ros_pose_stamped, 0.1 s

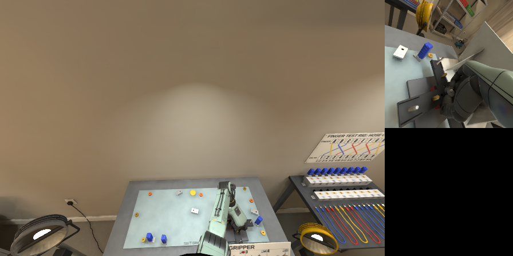R 467 -232 85, -10 10 -99, -71 -71 0, 13, tips 22 33 129, 23 76 130, 8 53 84, -13 49 75. Base. Camera 117 6 1068, 80 5 -60, 7 -100 0
pose: {position: {x: 0.4674, y: -0.2319, z: 0.0854}, orientation: {x: -0.921, y: 0.383, z: 0.066, w: 0.027}}
gripper: {position: 0.0127}
thumb: {thumb_x: 0.0223, thumb_y: 0.0327, thumb_z: 0.1286}
index: {index_x: 0.0234, index_y: 0.0763, index_z: 0.1305}
middle: {middle_x: 0.0084, middle_y: 0.0529, middle_z: 0.0840}
ring: {ring_x: -0.0133, ring_y: 0.0486, ring_z: 0.0748}
base: {forward: 0.0000, left: 0.0000, turn_left: 0.000}

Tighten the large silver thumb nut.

pose: {position: {x: 0.4673, y: -0.2319, z: 0.0853}, orientation: {x: -0.921, y: 0.383, z: 0.066, w: 0.027}}
gripper: {position: 0.0110}
thumb: {thumb_x: 0.0224, thumb_y: 0.0330, thumb_z: 0.1281}
index: {index_x: 0.0235, index_y: 0.0743, index_z: 0.1297}
middle: {middle_x: 0.0084, middle_y: 0.0528, middle_z: 0.0828}
ring: {ring_x: -0.0133, ring_y: 0.0490, ring_z: 0.0742}
base: {forward: 0.0001, left: 0.0000, turn_left: 0.000}
